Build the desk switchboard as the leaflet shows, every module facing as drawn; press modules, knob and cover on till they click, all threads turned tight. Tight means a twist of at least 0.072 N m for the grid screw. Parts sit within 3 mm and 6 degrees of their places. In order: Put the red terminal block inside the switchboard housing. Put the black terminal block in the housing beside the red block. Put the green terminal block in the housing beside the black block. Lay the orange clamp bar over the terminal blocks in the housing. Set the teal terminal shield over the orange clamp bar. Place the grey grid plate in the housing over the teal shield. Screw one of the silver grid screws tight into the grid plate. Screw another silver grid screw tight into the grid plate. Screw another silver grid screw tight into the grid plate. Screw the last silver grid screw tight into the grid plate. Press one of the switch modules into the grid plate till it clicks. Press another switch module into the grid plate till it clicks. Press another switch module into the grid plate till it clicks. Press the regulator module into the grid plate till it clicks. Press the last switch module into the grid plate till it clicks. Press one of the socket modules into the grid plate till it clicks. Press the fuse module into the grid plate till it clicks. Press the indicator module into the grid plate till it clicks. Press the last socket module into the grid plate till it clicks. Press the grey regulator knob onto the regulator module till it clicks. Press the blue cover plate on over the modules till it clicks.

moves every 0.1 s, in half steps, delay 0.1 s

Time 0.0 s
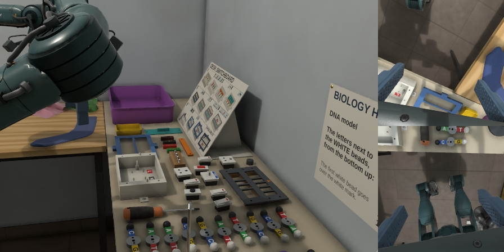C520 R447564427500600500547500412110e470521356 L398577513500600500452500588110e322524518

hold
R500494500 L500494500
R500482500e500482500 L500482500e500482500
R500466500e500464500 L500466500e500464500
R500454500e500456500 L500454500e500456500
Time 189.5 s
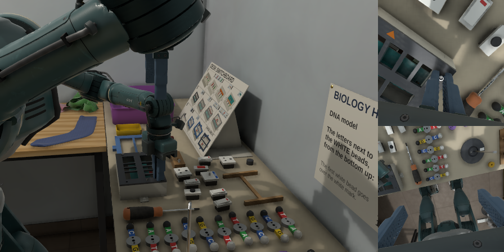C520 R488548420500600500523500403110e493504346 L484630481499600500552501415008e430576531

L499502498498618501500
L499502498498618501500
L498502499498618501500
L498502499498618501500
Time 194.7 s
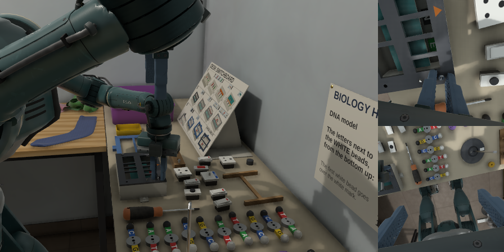C520 R488548420500600500523500403110e493504346 L484630481499600500600501495015e428581529

L500500500500432500500
L500500500500476500500
hold
L502500499
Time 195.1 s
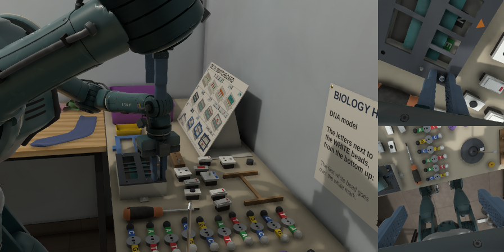C520 R488548420500600500523500403110e493504346 L484630481499600500589501546015e427584527

L502500499500502500485
L500500500
hold
hold
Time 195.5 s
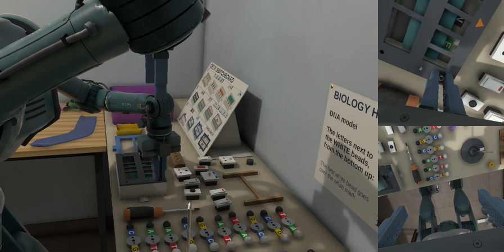C520 R488548420500600500523500403110e493504346 L484630481499600500589501545008e427584527

L498500499501508502500
L498500499501550502500
L498500499500594500500
L498500499500614500500
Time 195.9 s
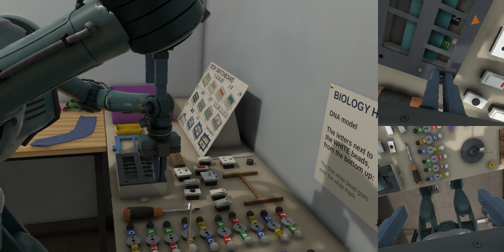C520 R488548420500600500523500403110e493504346 L484630481499600500595501530008e428583527

L498500499500618500500
L498500499498618501500
L498500499498618501500
L498500499500618500500
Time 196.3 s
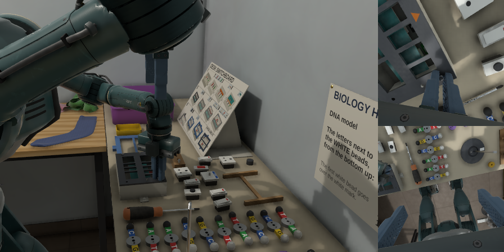C520 R488548420500600500523500403110e493504346 L484630481499600500584501446008e429578530

L498500499500618500500
L498500499500618500500
L498502499500616500500
L498502499498616501500
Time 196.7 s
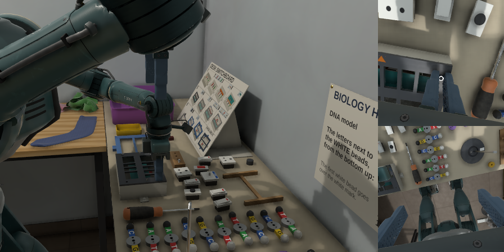C520 R488548420500600500523500403110e493504346 L484630481500600500510500401008e430574532

L498502499499618502500
L498502499500618500500e508476506
L498502499500618500500
L497502497498618501500
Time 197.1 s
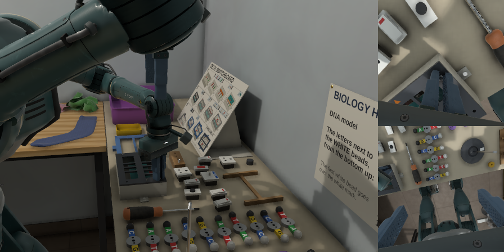C520 R488548420500600500523500403110e493504346 L485629481500600500429500430008e432569533

L497502497499618502500
L497502497499618502500
L495502497498618501500
L495502497498618501500
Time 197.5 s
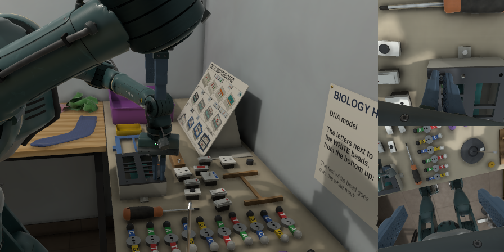C520 R488548420500600500523500403110e493504346 L485629481499600500401499512008e433566534

L495502497501618502500
L495502497501618502500
L495502497499618502500
L495502497499618502500
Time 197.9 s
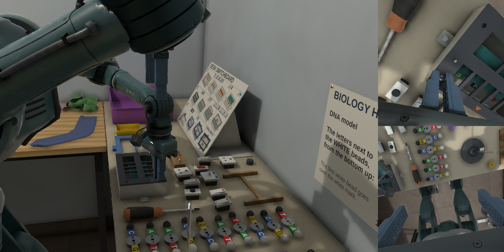C520 R488548420500600500523500403110e493504346 L485629481500600500447500585008e434563534

L493502498499618502500
L494502500499618502500
L494502500499608502500
L494502500501568502500
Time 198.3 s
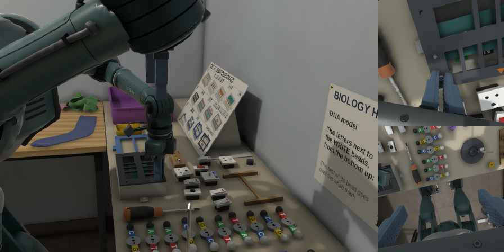C520 R488548420500600500523500403110e493504346 L485629481499600500534500594008e435560535

hold
hold
hold
L494502500501500502510
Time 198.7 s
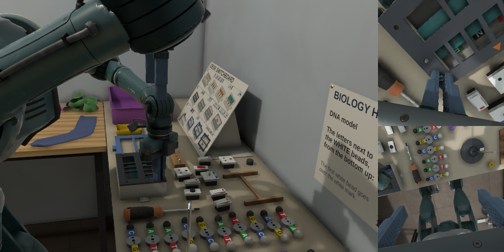C520 R488548420500600500523500403110e493504346 L485629481499600500560500580008e436559535

L494502500499500502507
hold
hold
L501502502502472499500
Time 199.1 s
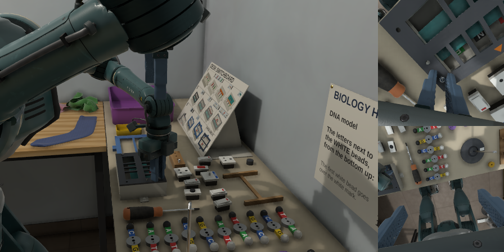C520 R488548420500600500523500403110e493504346 L484629480499600499561501579015e435559535

L501500502502424499500e500502500
L500500500501392502500
L500500500501382502500
L500500500500382500500
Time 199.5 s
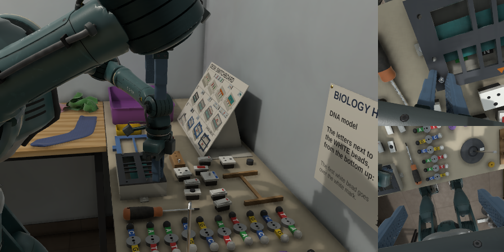C520 R488548420500600500523500403110e493504346 L484630481499600500516500599015e435560535

L502500499500382500500
L502500499500382500500
L500500500502384499500
L500500500502384499500
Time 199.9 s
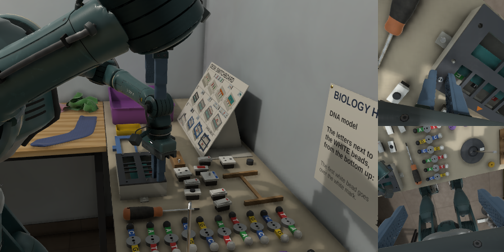C520 R488548420500600500523500403110e493504346 L484630481499600499433500574015e434563534

L500500500500382500500
L500500500500382500500
L500500500500382500500
L500500500500382500500
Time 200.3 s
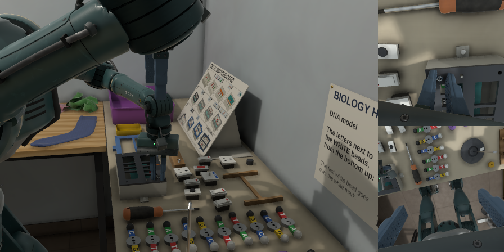C520 R488548420500600500523500403110e493504346 L484630481499600500400499494015e432567534

L502500499500382500500e497510497
L502500499500384500500
L500500500501384502500
L500502500501382502500
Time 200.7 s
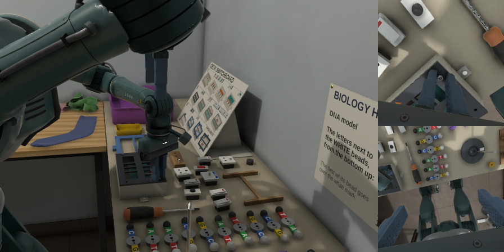C520 R488548420500600500523500403110e493504346 L484629481500600500442499418015e431570533

L500500500502382499500
L500500500502382499500
L500500500500382500500
L500500500500384500500
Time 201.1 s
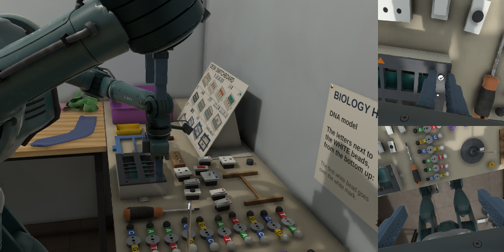C520 R488548420500600500523500403110e493504346 L484630481499600500528500404015e430574531

L500500500500384500500
L500500500500382500500
L500500500501382502500
L500500500501382502500
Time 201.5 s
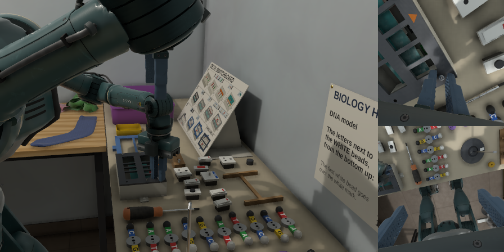C520 R488548420500600500523500403110e493504346 L484630481499600500593501462015e428579530

L502500499500382500500e495518489
L502500499500410500500
L500500500500458500500
hold
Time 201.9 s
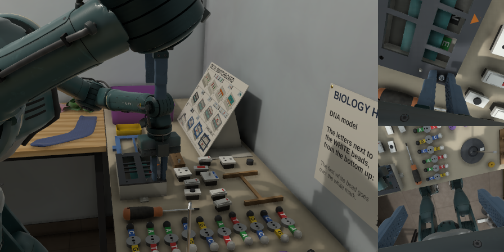C520 R488548420500600500523500403110e493504346 L484630481499600500591501542015e427583527

hold
hold
L500500500500500500485
hold
hold
